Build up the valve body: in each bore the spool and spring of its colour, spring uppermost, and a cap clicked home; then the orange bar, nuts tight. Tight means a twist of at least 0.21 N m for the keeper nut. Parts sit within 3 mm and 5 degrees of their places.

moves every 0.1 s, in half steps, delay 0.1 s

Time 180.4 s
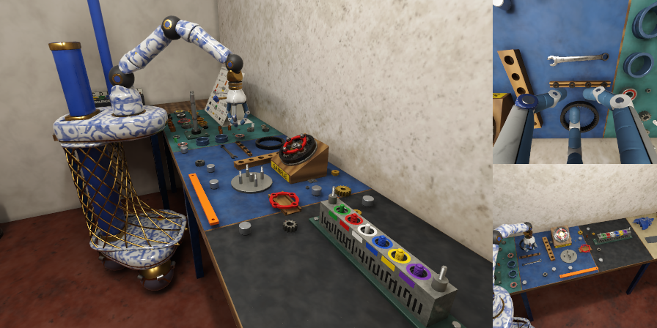C524 R486591576500600500516500599030t500477647i520512647m480511647e420493606

B508546500
B507537500
B504526500
B502514500
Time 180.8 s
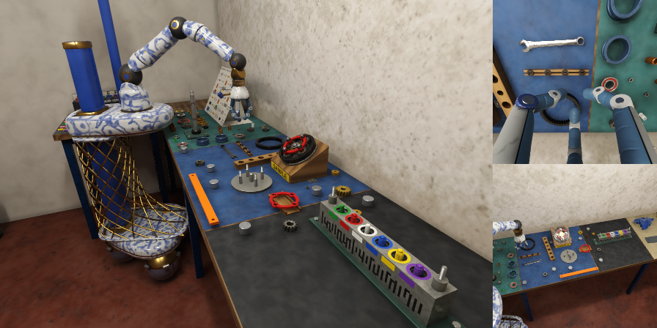C524 R488591592500600500516500599030t500477647i520512647m480511647e422493623

hold
hold
R500500500
hold
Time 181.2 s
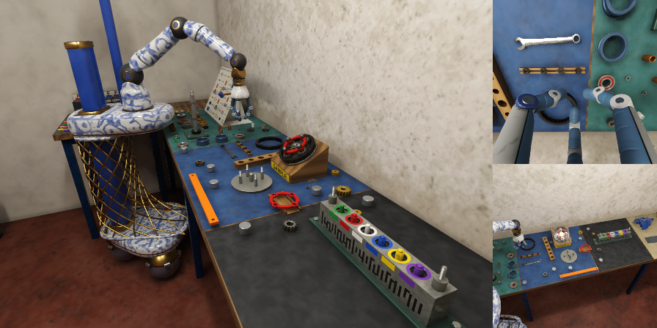C524 R488591592500600500516500599030t500477647i520512647m480511647e422493624

hold
hold
R503490519
R507476543
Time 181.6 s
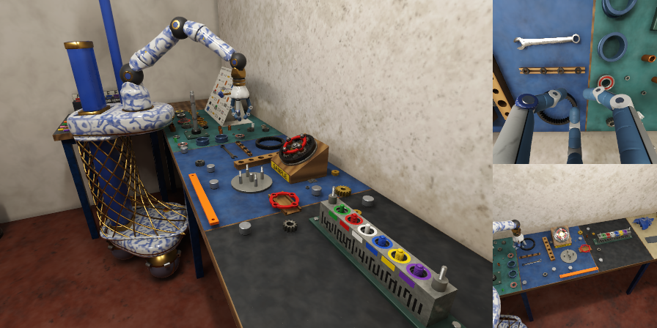C524 R488591593500600500516500599030t500477647i520512647m480511647e422493624

R511462573
R516450593
R519444607
R519442611
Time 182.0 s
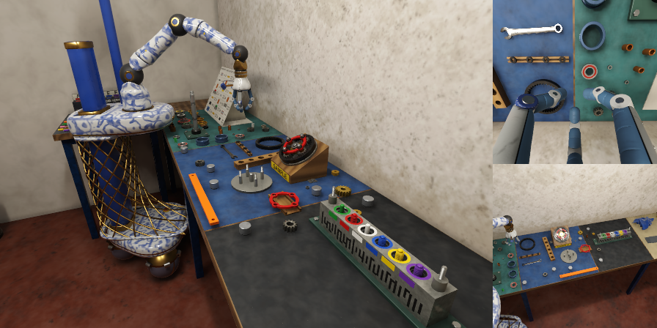C524 R491581612500600500516500599030t500477647i520512647m480511647e419489633

R519442613
R518442615e491500549
R519442613500498500500e495506548
R519442613
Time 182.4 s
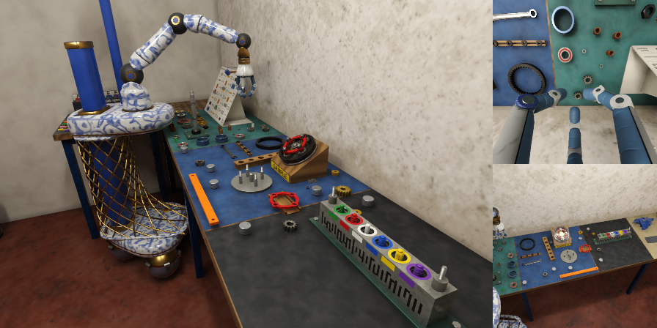C524 R495570633500600500516500599030t500477647i520512647m480511647e417488640

R519442611
R518446609
R515452595
R514462578
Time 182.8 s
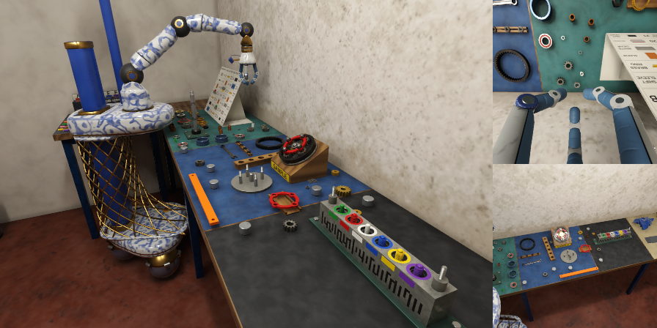C524 R499557658500600499516501599030t500477647i520512647m480511647e418493650

R510474555
R506486537
R503512519
R502542509
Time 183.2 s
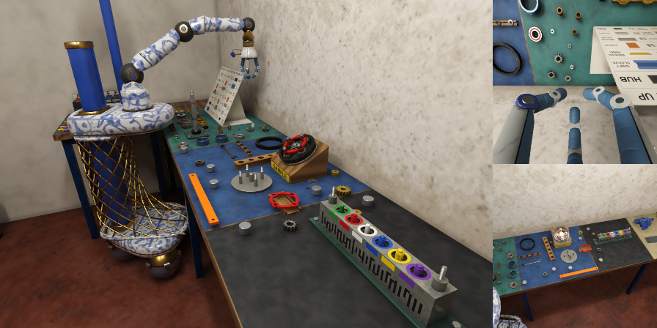C524 R500554667500600500515500599030t500477647i520512647m480511647e421498653

R499578502
R500604500
R498620499e505520518
R498626499e511530520
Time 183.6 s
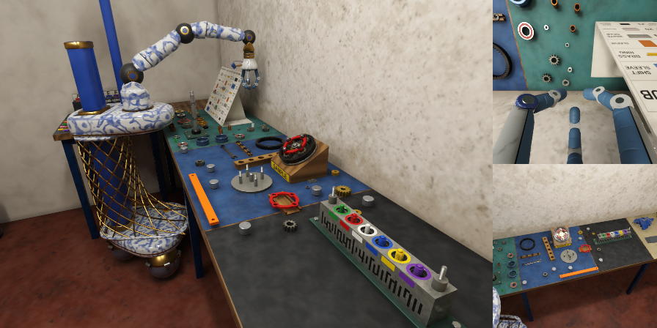C524 R500574667500600500515500599030t500477647i520512647m480511647e421501655

R498628499e517538515
R498622499e520542512
R499606498e520542510
R498588499
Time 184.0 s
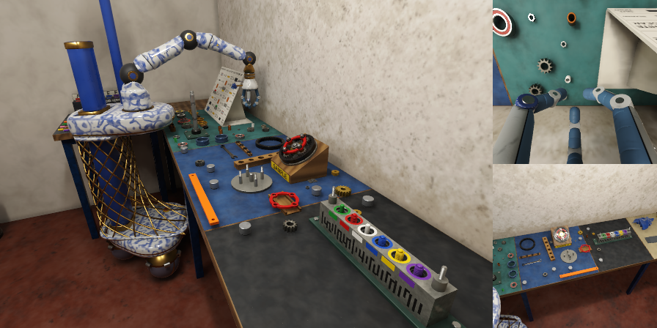C524 R500600667500600500515500599030t500477647i520512647m480511647e425509658

R500564500
R500540500
R500518500
hold
